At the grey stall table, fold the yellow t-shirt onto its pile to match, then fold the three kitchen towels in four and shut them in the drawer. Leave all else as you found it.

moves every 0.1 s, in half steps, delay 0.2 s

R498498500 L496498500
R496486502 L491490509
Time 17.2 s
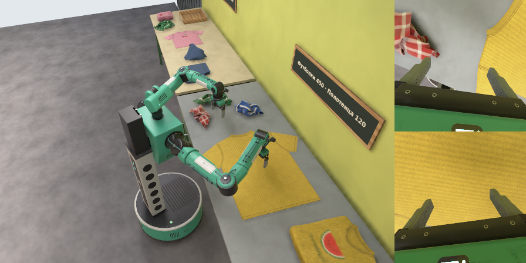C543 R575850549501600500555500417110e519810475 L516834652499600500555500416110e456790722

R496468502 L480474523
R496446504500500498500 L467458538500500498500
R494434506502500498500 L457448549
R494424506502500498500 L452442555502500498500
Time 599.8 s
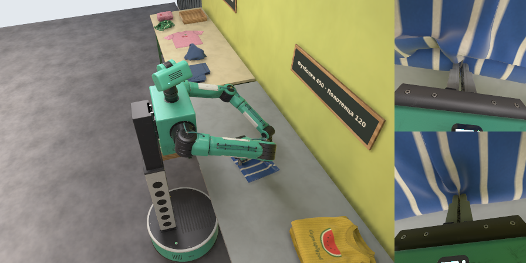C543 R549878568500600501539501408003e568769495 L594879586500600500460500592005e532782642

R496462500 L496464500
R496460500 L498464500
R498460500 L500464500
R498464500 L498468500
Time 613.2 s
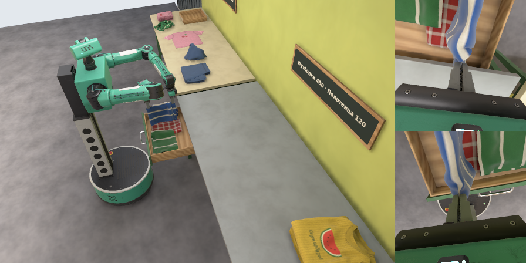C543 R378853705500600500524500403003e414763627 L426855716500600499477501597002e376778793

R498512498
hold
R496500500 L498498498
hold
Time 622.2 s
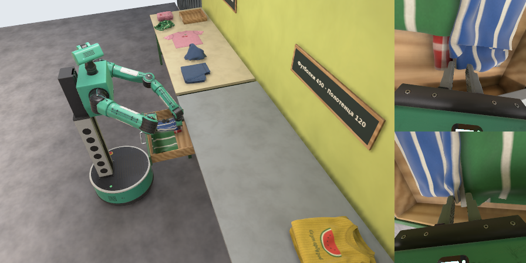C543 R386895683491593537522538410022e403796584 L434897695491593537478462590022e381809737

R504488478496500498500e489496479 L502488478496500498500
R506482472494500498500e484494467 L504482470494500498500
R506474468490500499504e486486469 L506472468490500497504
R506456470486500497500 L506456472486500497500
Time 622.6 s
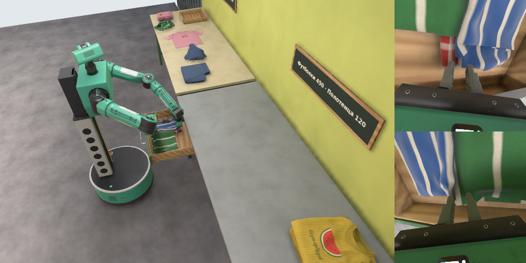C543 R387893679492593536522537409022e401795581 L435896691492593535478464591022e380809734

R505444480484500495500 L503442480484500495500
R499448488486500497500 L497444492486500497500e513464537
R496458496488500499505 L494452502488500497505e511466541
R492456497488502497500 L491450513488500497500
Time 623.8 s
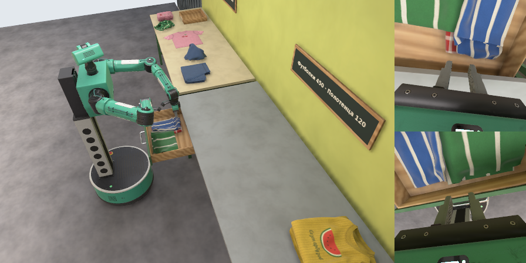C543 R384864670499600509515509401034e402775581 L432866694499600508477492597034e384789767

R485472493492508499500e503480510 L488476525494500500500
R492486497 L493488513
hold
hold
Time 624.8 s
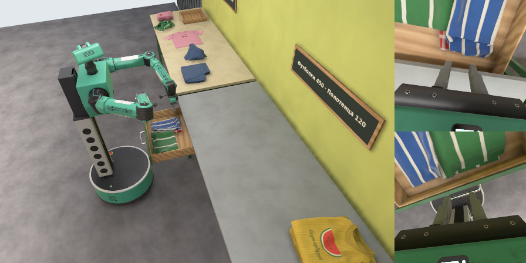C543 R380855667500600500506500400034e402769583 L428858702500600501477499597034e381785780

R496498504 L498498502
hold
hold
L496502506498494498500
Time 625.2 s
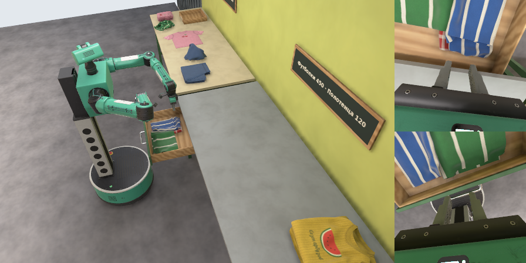C543 R380855668500600500506500400034e402769584 L428858703500600501477499597034e381785781

L493504509498488498500
L491504513500484500500
L491504513500482500500
L489506515500480500500
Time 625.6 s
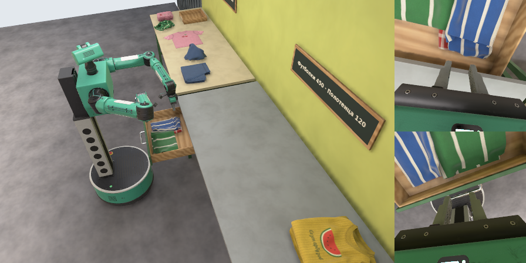C543 R380855668500600501506501400034e402769584 L428859704500600500471500596034e380786782

L489508517500478500503
L489508519500476500500
L489508519498476500500
L487508517498476500500
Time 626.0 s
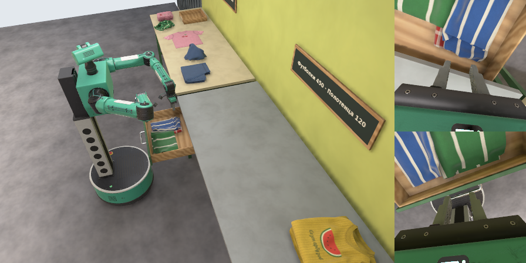C543 R380855668500600501506501400034e402769584 L426861707500600500457500591037e379786785

L489508519500476500500
L489508517500478500500
L489508517500478500503
L489508517500476500500e495498512
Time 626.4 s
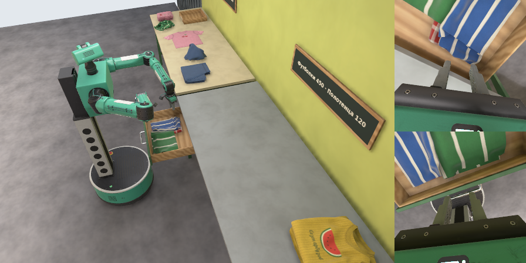C543 R380855668500600501506501400034e402769584 L424863710500600500442500582037e378788789

L487508517500476500500
L487506517500476500500
L489506519500476500500
L489508519500476500500
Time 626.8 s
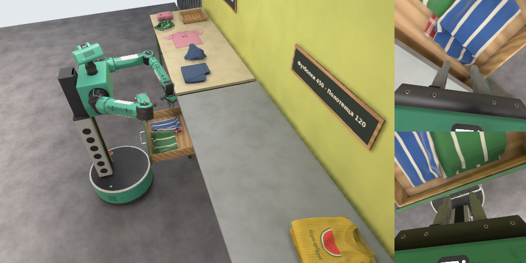C543 R380855668500600501506501400034e402769584 L422865713500600500430500571040e377788792

L489508517498478500503
L489510515498478500500
L491510515500476500500
L491514513500476500500
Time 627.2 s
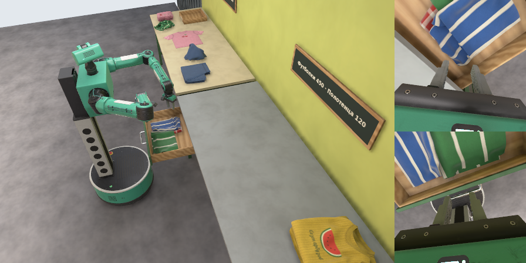C543 R380855668500600501506501400034e402769584 L421867717500600499419501558043e375789795

L491514511500476500500
L491516511500476500500
L491516511500476500500
L493516511500478500500
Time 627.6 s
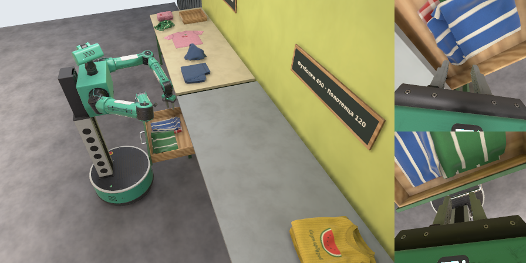C543 R380855668500600500506500400034e402769584 L419870719500600499410500543043e373791797

L493516511500478500500
L493516509500476500500e496506504
L491518509500476500500
L493516509500476500500
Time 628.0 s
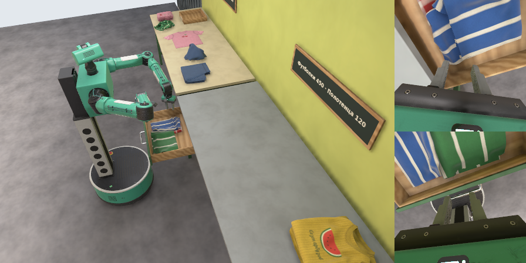C543 R380855668500600500506500400034e402769584 L418874721500600500404500528043e372794799

L493518511500476500500
L493516511500476498500
L491518509500478500500
L491520509498478500500
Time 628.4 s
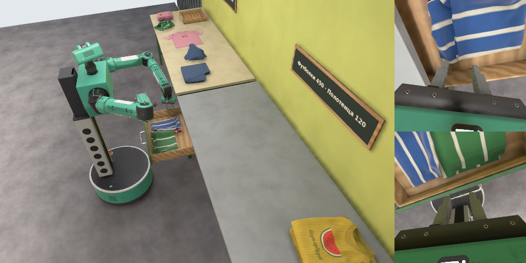C543 R380855668500600500506500400034e402769584 L417878723500600500401500510043e371795800

L493522511498476500500
L493530511500476500500
L494538506500478500500
L496544504500480500500e500520494
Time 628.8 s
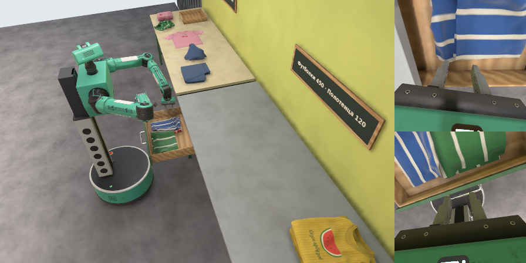C543 R380855668500600500506500400034e402769584 L415882725500600499400500493043e370798802

L496546504500482500500
L496538504500486500500
L496528502500492500500
L498514502500496498500
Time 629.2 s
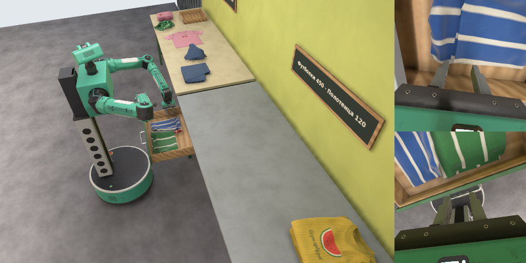C543 R380855668500600500506500400034e402769584 L415892726500600499402500479043e369803801

hold
hold
hold
hold
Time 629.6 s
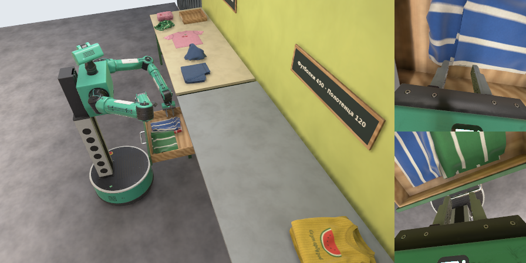C543 R380855668500600500506500400034e402769584 L415895726501600499403500477043e369805801

hold
L500498500
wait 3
L496512500
L494526500502500502500
L494534500
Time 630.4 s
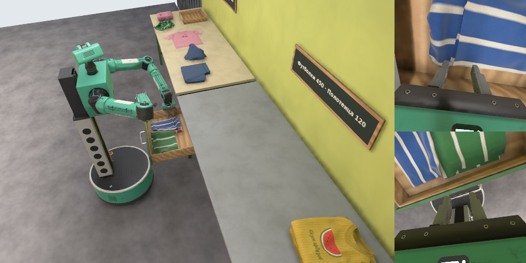C543 R380855668500600500506500400034e402769584 L415895726501600499403500477043e369805801

L496532500
L496528500
L496522500500500498493
L494514500
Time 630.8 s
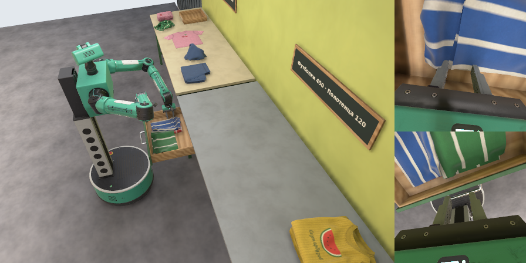C543 R380855668500600500506500400034e402769584 L414901726499600500403500477043e369809799

L492506499500500500490
L492502499
L492502499
hold
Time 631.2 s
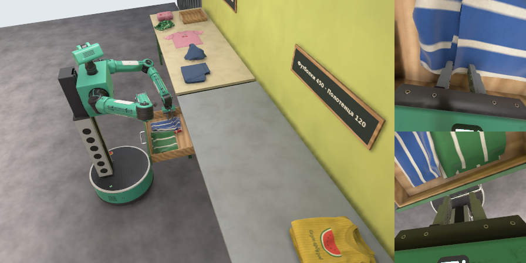C543 R380855668500600500506500400034e402769584 L414904726500600500403500477030e369811798

L496502500
hold
hold
hold
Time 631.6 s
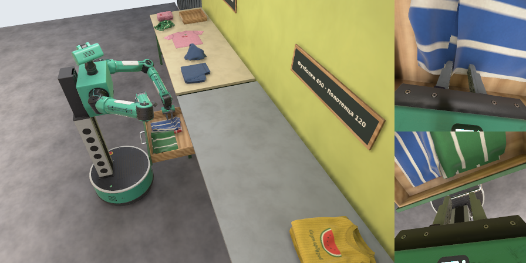C543 R380855668500600500506500400034e402769584 L413905726500600500403500477030e368812798

hold
L500500500
L500502500
L498504500
hold
L498502500
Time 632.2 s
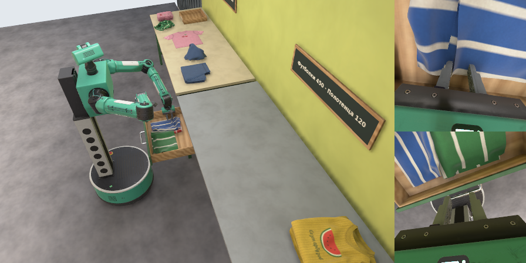C543 R380855668500600500506500400034e402769584 L413906726500600500403500477030e368812798

L498502500
L498504500
L498504502
hold
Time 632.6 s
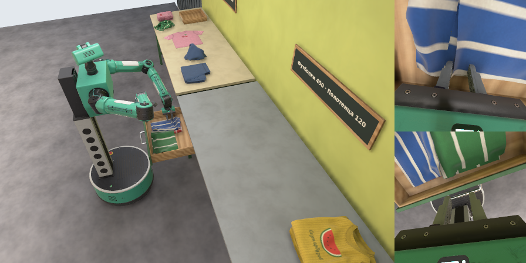C543 R380855668500600500506500400034e402769584 L413907726500600500403500477030e368813798

L498502500
L498502500
L498502502500500500505
L500502502
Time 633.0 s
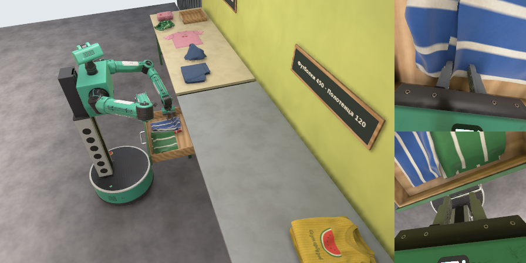C543 R380855668500600500506500400034e402769584 L413907726500600500403500477030e368813798

L502502502500500500505
L504502502
L504502504500500500505
L504502504
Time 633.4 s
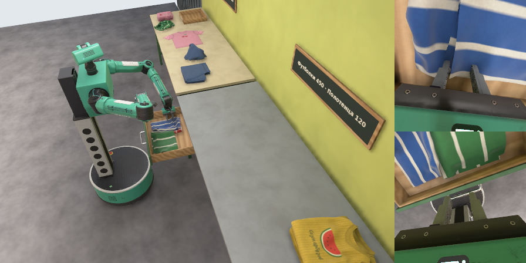C543 R380855668500600500506500400034e402769584 L413908726500600500403500477040e368813797

L504502504500500500505
L504502504
L504502502500500500505
L504502502
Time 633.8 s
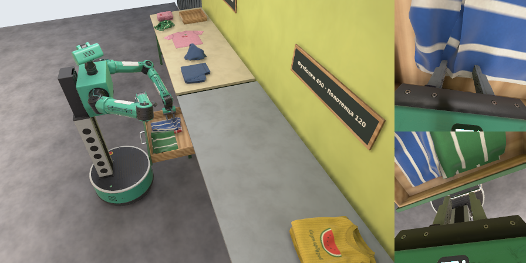C543 R380855668500600500506500400034e402769584 L414908726500600500403500477049e368813797

L504502502500500498505
L506502504
L504502504500498500505
L504502504
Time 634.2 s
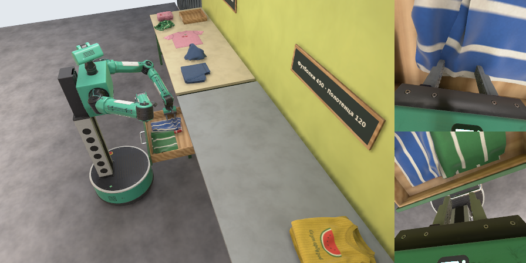C543 R380855668500600500506500400034e402769584 L416908726500600500403500477059e369813797

L504502504502500500505
L506500504
L504502502500500500505
L504502502
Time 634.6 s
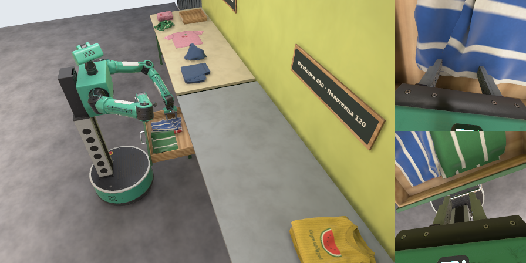C543 R380855668500600500506500400034e402769584 L417908727500600500403500477069e369813797

L504502502500500498504
L506500504
L504502502
hold
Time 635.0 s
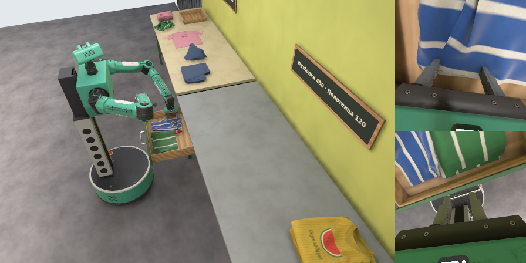C543 R380855668500600500506500400034e402769584 L418908727500600500403500477077e369814796

hold
hold
R501498492498500500504 L500494502
R505496480498500500512 L500486502
R510492463 L500474500
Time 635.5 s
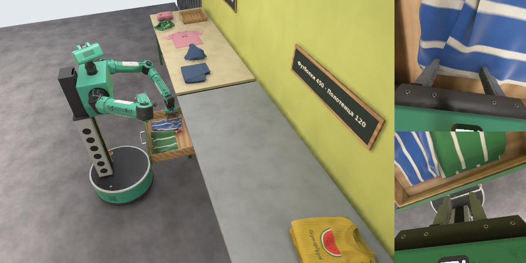C543 R380855668500600500506500400034e402769584 L418908727500600500403500477078e369814796

R511490449500500500509 L498462498500498500497
R513488433 L496442498
R515488427500500500504e436500412 L494430500
R514490435 L494436496
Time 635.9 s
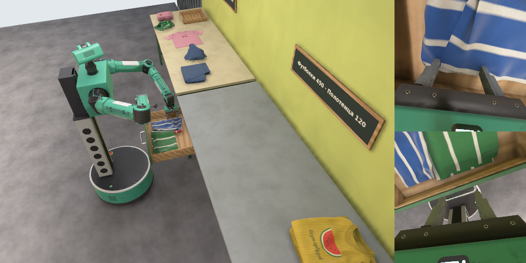C543 R382854661500600500506500400055e397769575 L419903727500600500403500476074e369811797

R512494447500500500507 L494452494500500500493
R512494447 L492458495
R514492439498500498509 L491448493500500500495e506468504
R515490431 L489440489
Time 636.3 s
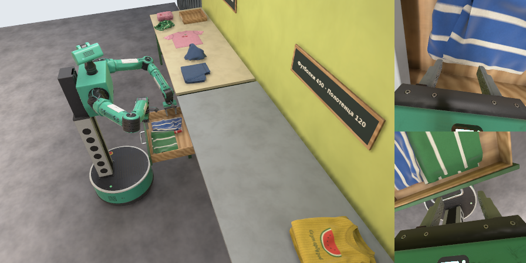C543 R385852647500600500506501400066e384770559 L418891726500600500403500476067e369805800

R515492425500500500508 L485438485500500500496
R517492423 L481440481500500498500
R517492423498500500509 L476444476502500498497
R519490423 L468452470502500496500
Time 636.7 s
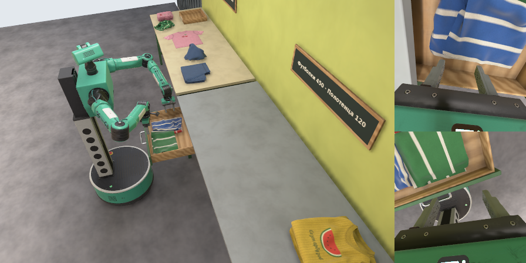C543 R388851633500600500506500400083e368774545 L416880724500600500403500476058e370799801

R519490423498500500508 L465458464502500496497
R519490423 L463462462500500496500
R517490423500500500507 L463462462500500496500
R515492431 L466464468502500496500e511478485
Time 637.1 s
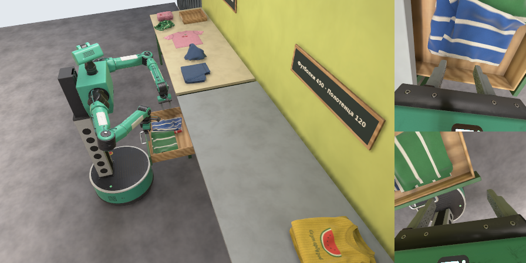C543 R392849617500600500507500400100e349781536 L410870718503600501403503476052e371794800

R514492441500502498503 L470470472502500496497e511476485
R511494453 L476476478e509486485
R506494466498500500500 L483482483500500498500
R503496482 L487490491
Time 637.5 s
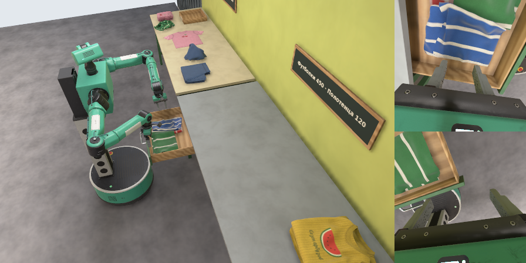C543 R396848602500600501506501400110e335786532 L403862711506600502403507476049e374790797

hold
hold
hold
L483500491
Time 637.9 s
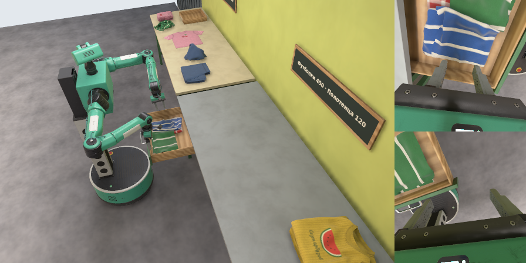C543 R397847597500600500506500400110e332787531 L401860708507600502403507476049e374789796

L466500478500500498497
L450502465502502496500
L441502458502502496497
L433504452500500496500
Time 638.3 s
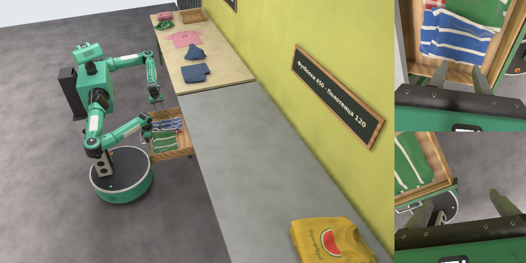C543 R397847597500600500506500400110e332787531 L397861705508600502403508476046e375789795

L430504451500500494500e519504455
L428504449502500494500
L428504449502502494496
L430512449
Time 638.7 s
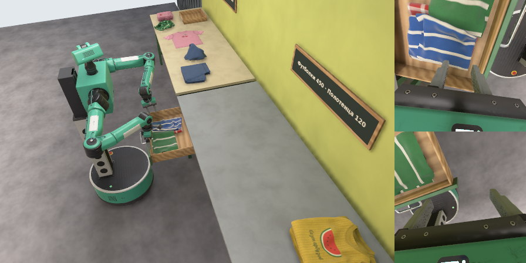C543 R397847597500600500506500400110e332787531 L384862696512599503404512477043e378791787

L432522448500500496500
L436534450502500494500
L441542452502500494497
L445548454502500494500
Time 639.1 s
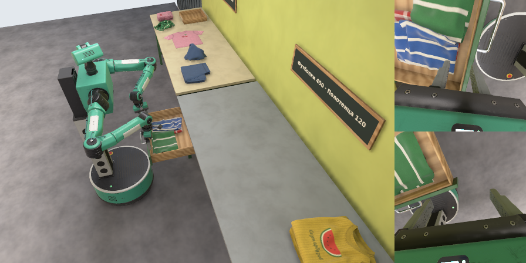C543 R397847597500600500506500400110e332787531 L370865685515599504404516477039e382794774

L451552455500500494500
L455562459500500494500e497540432
L464568466502500494500e494542438
L474566476
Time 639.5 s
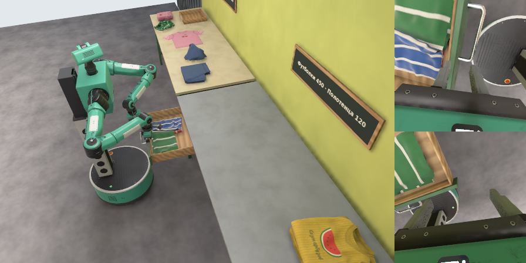C543 R397847597500600500506500400110e332787531 L359876675520598505405521477036e383803759

L485562485500500498500
L491550493500500498500
L496538496
L496518498
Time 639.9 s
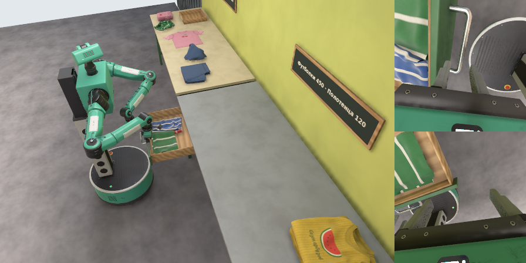C543 R397847597500600500506500400110e332788531 L355890670523597506405523477036e381811749

L496506500
hold
hold
L504512502498500498500
L510526501498500498496
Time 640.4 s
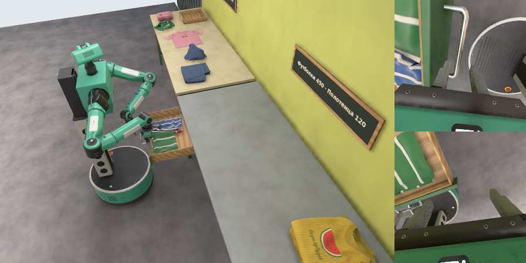C543 R397847597500600500506500400110e332788531 L354893670523597506406524478036e380814747

L514536503
L514540505500500500494e489528509
L510538503e489530509
L506532504
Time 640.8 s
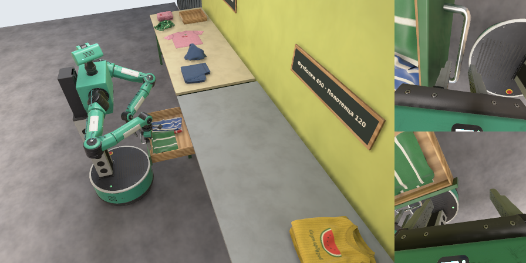C543 R397847597500600500506500400110e332788531 L356898670524597505406524477032e379817748

L502518502
L500506502
hold
hold
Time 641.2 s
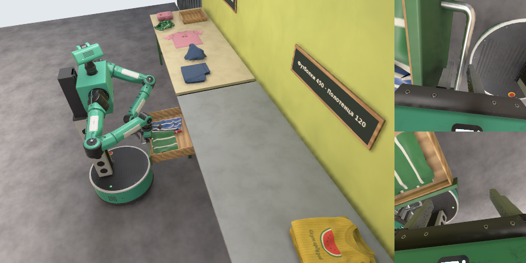C543 R397847597500600500506500400110e332788531 L358905670524597505406524477026e377821749

L498498502500500500495
hold
L498498500500500500495
hold
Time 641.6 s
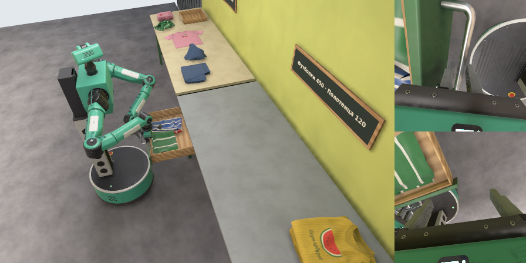C543 R397847597500600500506500400110e332788531 L358905670523597505406524477021e377821749

L498498500500500498495
hold
L496500500500500500497
hold
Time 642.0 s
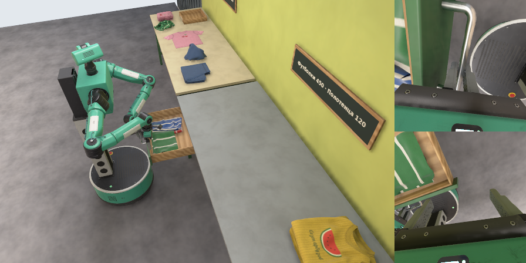C543 R397847597500600500506500400110e332788531 L358905670524597505406525477012e378821749

L496500500500500500497
L496500500500502500497
L496500500500502500497
L496500500500502502505
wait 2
L504500504502502498500
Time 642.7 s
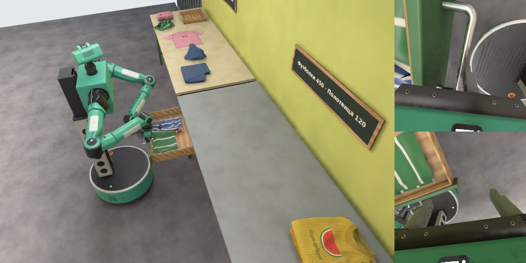C543 R397847597500600500506500400110e332788531 L358905670524597505406524477012e377821749

L515500507504502496500
L529500510504502494500
L539500513503502492500
L545500513501502492500
L547500515501502490500
